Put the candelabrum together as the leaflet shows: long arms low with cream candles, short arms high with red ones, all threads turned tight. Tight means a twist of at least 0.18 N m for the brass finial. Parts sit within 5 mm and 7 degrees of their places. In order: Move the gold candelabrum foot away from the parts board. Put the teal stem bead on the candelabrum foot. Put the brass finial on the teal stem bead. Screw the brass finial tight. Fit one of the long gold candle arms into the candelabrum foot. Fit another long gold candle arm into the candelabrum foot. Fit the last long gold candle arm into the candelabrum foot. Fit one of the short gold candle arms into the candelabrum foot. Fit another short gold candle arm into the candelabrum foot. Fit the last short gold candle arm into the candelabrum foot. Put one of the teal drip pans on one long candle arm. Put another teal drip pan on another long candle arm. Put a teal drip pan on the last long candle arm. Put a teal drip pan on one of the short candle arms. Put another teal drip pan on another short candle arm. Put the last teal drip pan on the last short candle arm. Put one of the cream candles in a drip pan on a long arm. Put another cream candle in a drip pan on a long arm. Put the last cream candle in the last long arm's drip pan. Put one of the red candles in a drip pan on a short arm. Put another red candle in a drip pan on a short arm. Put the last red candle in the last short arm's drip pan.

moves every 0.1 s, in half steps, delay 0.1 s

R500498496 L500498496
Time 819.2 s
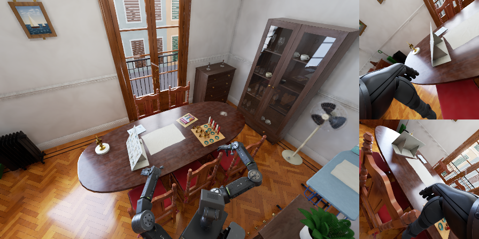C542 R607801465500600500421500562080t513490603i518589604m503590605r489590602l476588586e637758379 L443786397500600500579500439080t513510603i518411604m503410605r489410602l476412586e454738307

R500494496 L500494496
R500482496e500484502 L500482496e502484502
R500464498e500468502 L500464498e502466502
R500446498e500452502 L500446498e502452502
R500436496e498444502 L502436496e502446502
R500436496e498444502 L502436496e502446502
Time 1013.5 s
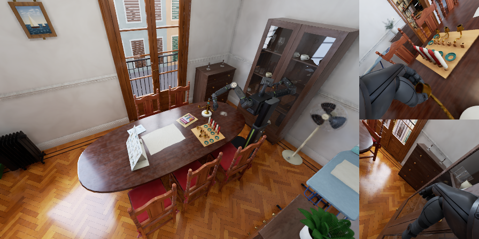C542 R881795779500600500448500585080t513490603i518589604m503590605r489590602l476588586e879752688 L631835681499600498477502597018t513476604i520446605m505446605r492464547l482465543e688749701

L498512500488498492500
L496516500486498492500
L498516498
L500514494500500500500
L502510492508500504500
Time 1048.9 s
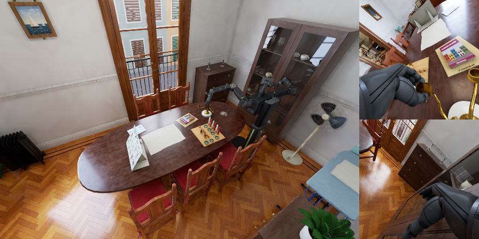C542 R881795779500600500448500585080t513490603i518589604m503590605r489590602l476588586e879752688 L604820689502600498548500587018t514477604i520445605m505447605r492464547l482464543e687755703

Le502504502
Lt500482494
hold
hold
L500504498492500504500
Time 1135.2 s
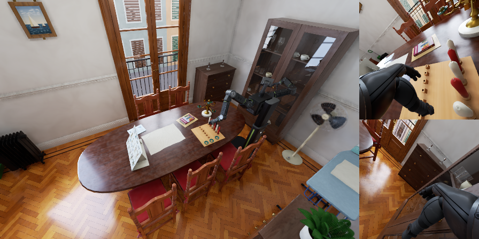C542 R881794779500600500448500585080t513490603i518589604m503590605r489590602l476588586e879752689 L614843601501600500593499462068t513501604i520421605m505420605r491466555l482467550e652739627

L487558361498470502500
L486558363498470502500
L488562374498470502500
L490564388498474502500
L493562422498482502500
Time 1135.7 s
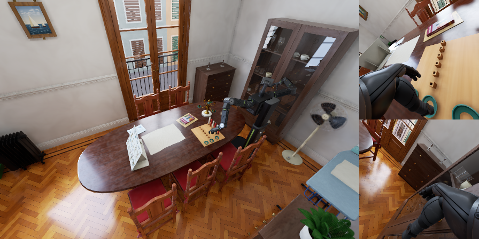C542 R881794778500600500448500585080t513490603i518589604m503590605r489590602l476588586e879752688 L611856574501600501598499482068t513501604i520421605m505420605r491466555l482467550e648756612

L496554454498490502500
L499536480
hold
hold
hold
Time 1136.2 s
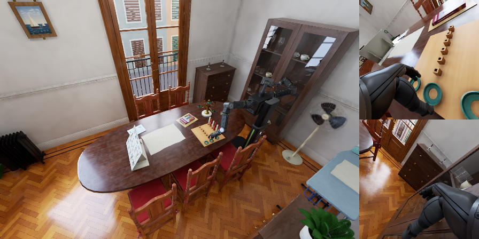C542 R881794778500600500448500585080t513490603i518589604m503590605r489590602l476588586e879752688 L611863568500600500599500486068t513501604i520421605m505420605r491466555l482467550e648763607

hold
hold
L500500502
L500500504
hold
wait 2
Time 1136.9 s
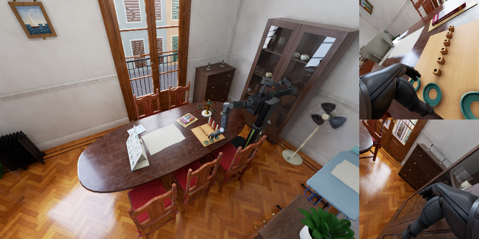C542 R881794778500600500448500585080t513490603i518589604m503590605r489590602l476588586e879752688 L611863569500600500599500486068t513501604i520421605m505420605r491466555l482467550e648763607

L498516500
L498532500
L498546500
L498548500
L498544502
L498538500
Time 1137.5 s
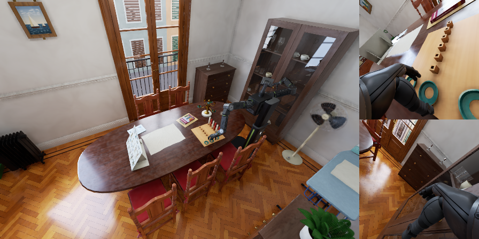C542 R881794778500600500448500585080t513490603i518589604m503590605r489590602l476588586e879752688 L611871569500600500599500486068t513501604i520421605m505420605r491466555l482467550e648769604

L500524500
hold
hold
hold
Lt500497500i499502500m500503500
Lt500495500i499504500m500505500
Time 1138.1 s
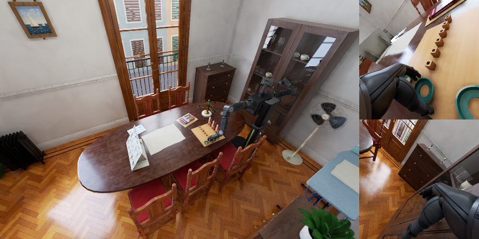C542 R881794778500600500448500585080t513490603i518589604m503590605r489590602l476588586e879752688 L610875569500600500599500486068t513501604i520421605m505421605r491466555l482467550e649771602

Lt500495500i500504500m500505500
Lt500495500i500504500m500505500
Lt500495500i500504500m500505500
Lt500495500i500504500m500505500
Lt500499500i500504500m500501500
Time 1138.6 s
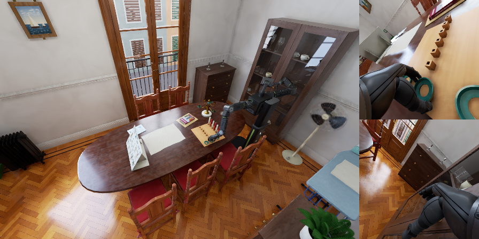C542 R881794778500600500448500585080t513490603i518589604m503590605r489590602l476588586e879752688 L610875569500600500599500486054t513494604i520427605m505428605r491466555l482467550e649771602

Lt499500500i500505500
Lt500495500i500501500m500502499
Lt500488500i500503500m500505499r500500498l500500498
Lt501482499i499505500m500507499
Li499507500m500508499r500500498
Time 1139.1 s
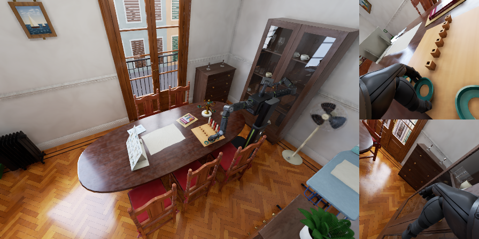C542 R881794778500600500448500585080t513490603i518589604m503590605r489590602l476588586e879752688 L610875569500600500599500486051t513493605i520428605m505429605r491466554l482467549e649771602

Li499508500m500509499r500500498l501500498
Lr500500498
Lr500500498l501500498
hold
Lr500500498l500500498
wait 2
L500486502m500508499r500499498l500499498
L500468502
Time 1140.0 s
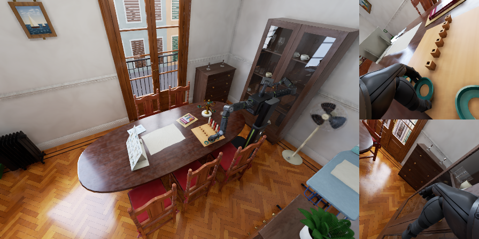C542 R881794778500600500448500585080t513490603i518589604m503590605r489590602l476588586e879752688 L610875569500600500599500486051t513492605i520429606m505429605r492466550l482467545e648771603

L500442506e497456518
L500422512500502500500
L499406536500506500500r500499499l500499499
L496400564502510500500
L493412594502514500500
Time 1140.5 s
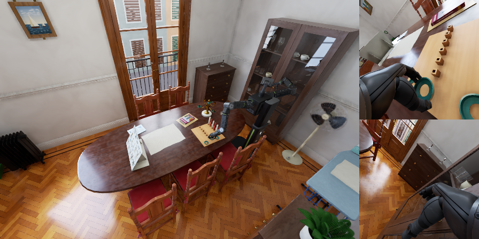C542 R881794778500600500448500585080t513490603i518589604m503590605r489590602l476588586e879752688 L610861572499600500599500485051t513492605i520429606m505429605r492465548l482465543e648757610

L492428616502516498500
L492440626502518498500
L490446632502520498500e520428567
L490448634504520498500
L490450634504520500500
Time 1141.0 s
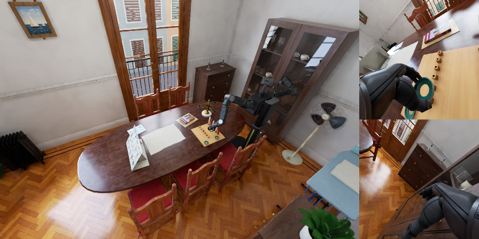C542 R881794779500600500448500585080t513490603i518589604m503590605r489590602l476588586e879752688 L608846596500600500596500473051t513492605i520429606m505429605r492465547l482465542e651741625

L492450634504520500500
L492450634502522500500e532446565
L492450636502522498500e536450563
L492450634502520498500e538454561
L490448634504520498500e540458559
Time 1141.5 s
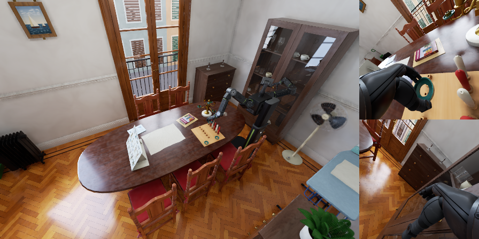C542 R881795779500600500448500586080t513490603i518589604m503590605r489590602l476588586e879752688 L607835624500600501591501459051t513492605i520429606m505429605r492465547l482465542e658730640

L492448632504520498500e540464557
L490448632504520500500e540468555
L492450632502520500500e540474555
L490450632502520500500e538478555
L492450632502520498500e536484555
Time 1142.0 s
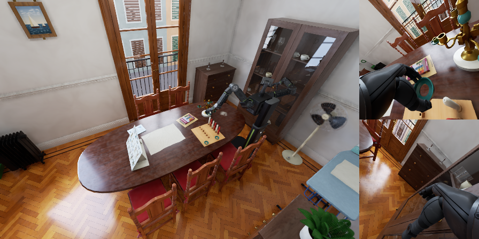C542 R881795779500600500448500585080t513490603i518589604m503590605r489590602l476588586e879752688 L605825653501600503585501447051t513492605i520429606m505429605r492465547l482465542e667723652

L490448630504520498500
L490450628504520500500
L490458624504518500500
L492472614502518500500
L495498580
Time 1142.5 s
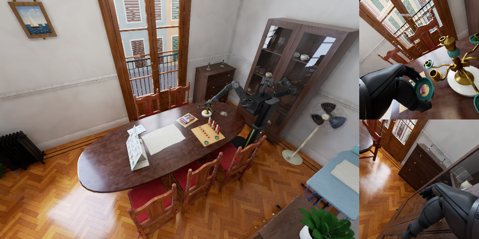C542 R881795779500600500448500585080t513490603i518589604m503590605r489590602l476588586e879752688 L603815680502600504576501436051t513492605i520429606m505429605r492465547l482465542e673723666

L496520546e490516514
L497524516502502500500e484510497
hold
hold
hold
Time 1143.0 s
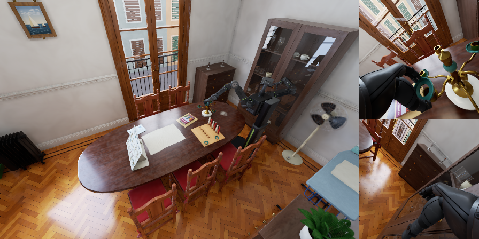C542 R881794779500600500448500585080t513490603i518589604m503590605r489590602l476588586e879752688 L602817689502600504574501432051t513492605i520429606m505429605r492465547l482465542e672725667

hold
hold
hold
L500498494
hold
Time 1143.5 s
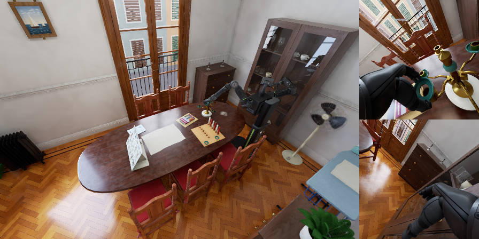C542 R881795779500600500448500585080t513490603i518589604m503590605r489590602l476588586e879752688 L602817689502600504574501432051t513492605i520429606m505429605r492465547l482465542e672725667

hold
L500500496
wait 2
L502506496e500504506
L502510496e500508510
L502510496e500508510
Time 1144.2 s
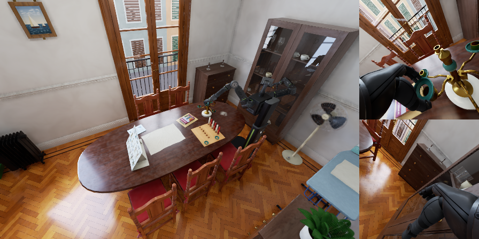C542 R881795779500600500448500585080t513490603i518589604m503590605r489590602l476588586e879752688 L603818688502600504574501432051t513492605i520429606m505429605r492465547l482465542e672725668

Le500504506
L502506498e500504510
L500506498e500508514
L500510498e498508512
L500510498e496508506
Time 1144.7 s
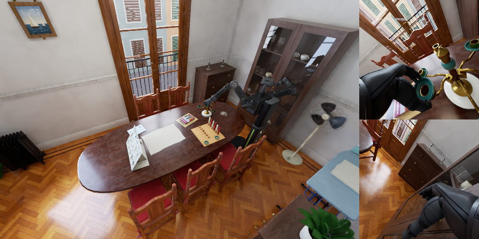C542 R881795779500600500448500585080t513490603i518589604m503590605r489590602l476588586e879752688 L603820688502600504574501432051t513492605i520429606m505429605r492465547l482465542e672727670

L500508498e496506502
Le498504500
hold
hold
hold
L500512498
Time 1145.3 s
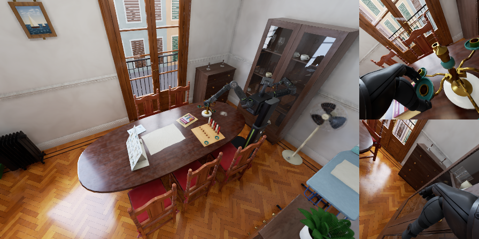C542 R881795779500600500448500585080t513490603i518589604m503590605r489590602l476588586e879752688 L603821688502600504574501432051t513492605i520429606m505429605r492465547l482465542e671727670

L500524498e492516514
L500528498e493522524
L500522498e495520526
L500514498e497514518
hold
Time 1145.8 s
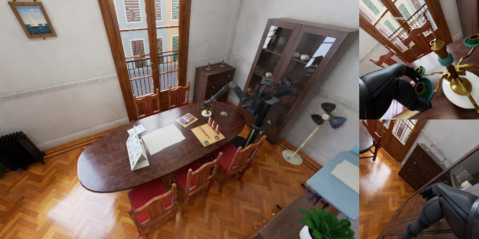C542 R881795779500600500448500585080t513490603i518589604m503590605r489590602l476588586e879751688 L603825688502600504574501432051t513492605i520429606m505429605r492465547l482465542e670731674

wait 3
Lt501488499i499506499m500506499r500499500
Lt500496500i500502500m500502500r500499500
Lt500501500i500499500m500499500r500501500
Lt500501500i500499500m500499500r500501500
Lt500502500i500498500m500498500
